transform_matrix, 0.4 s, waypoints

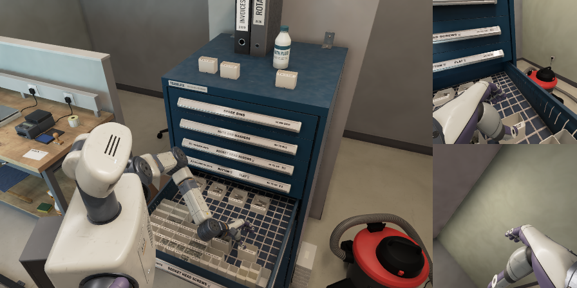R 244 -395 1001, 71 71 -6, 70 -67 25, 96, tips 15 -12 123, 21 106 124, 4 106 125, -13 107 122, -28 104 102. L 465 293 150, 51 -16 -84, -52 -84 -16, 65, tips 15 -7 125, 21 -87 125, 4 -87 125, -12 -87 122, -28 -90 109. Base. Camera 294 -518 1277, 5 80 -60, 100 -7 -2
right matrix: -0.132 0.696 0.706 0.244 0.220 -0.673 0.706 -0.395 0.967 0.249 -0.064 1.001; gripper: 0.096; thumb: 0.015 -0.012 0.123; index: 0.021 0.106 0.124; middle: 0.004 0.106 0.125; ring: -0.013 0.107 0.122; little: -0.028 0.104 0.102
left matrix: 0.681 -0.522 0.513 0.465 -0.524 -0.837 -0.157 0.293 0.512 -0.162 -0.844 0.150; gripper: 0.065; thumb: 0.015 -0.007 0.125; index: 0.021 -0.087 0.125; middle: 0.004 -0.087 0.125; ring: -0.012 -0.087 0.122; little: -0.028 -0.090 0.109
base: 0.000 0.000 0.000

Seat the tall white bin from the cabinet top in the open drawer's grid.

right matrix: -0.133 0.696 0.706 0.244 0.221 -0.673 0.706 -0.395 0.966 0.249 -0.064 1.001
left matrix: 0.675 -0.530 0.514 0.451 -0.530 -0.832 -0.162 0.294 0.513 -0.163 -0.843 0.191; gripper: 0.066
